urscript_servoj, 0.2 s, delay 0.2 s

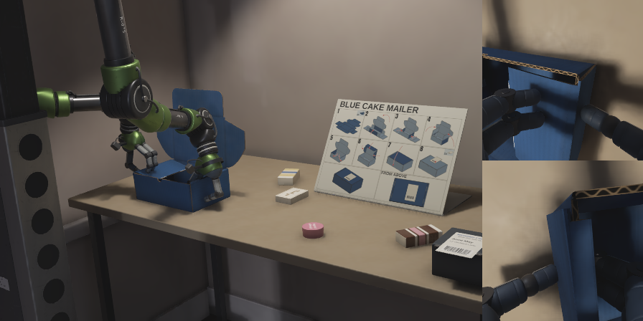R joints -11 -1 75 -25 -87 -73, 395 -173 800, -9 22 -97, 7 97 21, 4, tips 0 -11 128, 12 10 129, -12 10 129. L joints -25 -7 91 -15 -90 -66, 383 56 858, 1 -40 -92, 3 91 -40, 37, tips 0 26 130, 12 -30 133, -12 -25 130. Torso joints 798. Base. Camera -941 -1448 1423, 74 62 -26, 62 -78 -7
servoj([-0.1997, -0.0249, 1.3110, -0.4430, -1.5172, -1.2755]) # right
rq_move(247) # right
set_thumb([0.000, -0.011, 0.128]) # right
set_index([0.012, 0.010, 0.129]) # right
set_middle([-0.012, 0.010, 0.129]) # right
servoj([-0.4365, -0.1214, 1.5900, -0.2675, -1.5663, -1.1449]) # left
rq_move(181) # left
set_thumb([0.000, 0.026, 0.130]) # left
set_index([0.012, -0.030, 0.133]) # left
set_middle([-0.012, -0.025, 0.130]) # left
set_torso([0.798])
set_base([0.000, 0.000, 0.0000])

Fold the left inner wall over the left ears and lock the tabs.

servoj([-0.2011, -0.0237, 1.3056, -0.4401, -1.5142, -1.2725]) # right
rq_move(255) # right
set_thumb([0.000, -0.001, 0.122]) # right
set_index([0.012, 0.001, 0.124]) # right
set_middle([-0.012, 0.001, 0.124]) # right
servoj([-0.5087, -0.0062, 1.4220, -0.3599, -1.7062, -1.1104]) # left
rq_move(184) # left
set_thumb([0.000, 0.027, 0.130]) # left
set_index([0.012, -0.026, 0.131]) # left
set_middle([-0.012, -0.026, 0.130]) # left
set_base([0.000, 0.000, 0.0004])
